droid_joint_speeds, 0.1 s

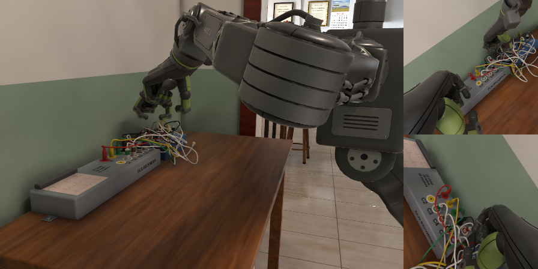R joints 97 15 -95 86 64 -62 46, 565 46 141, 10 -8 -99, 85 53 5, 17, tips 17 24 107, 17 68 108, 6 44 75, -10 41 66, -21 39 60. L joints 94 85 -76 136 80 -60 47, 396 238 209, 10 -24 -97, -96 21 -15, 13, tips 18 -27 106, 18 -66 108, 6 -43 74, -10 -40 66, -21 -39 59. Torso joints 330. Base. Camera 33 881 333, 40 -89 -23, -91 -41 1

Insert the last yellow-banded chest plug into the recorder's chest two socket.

[-0.06, 0.84, 0.01, 0.52, 0.09, 0.12, 0.00, 0.83, 0.000, 0.030, -0.003, 0.000, 0.000, 0.000, 0.000, 0.000, 0.000, 0.000, 0.000, 0.000, 0.000, 0.000, 0.000, -0.44, -0.55, -0.13, -0.08, -1.21, 0.79, 1.28, 0.86, 0.000, 0.000, 0.000, 0.000, 0.000, 0.000, 0.000, 0.000, 0.000, 0.000, 0.000, 0.000, 0.000, 0.000, 0.000, 0.010, 0.000, 0.000, 0.00]
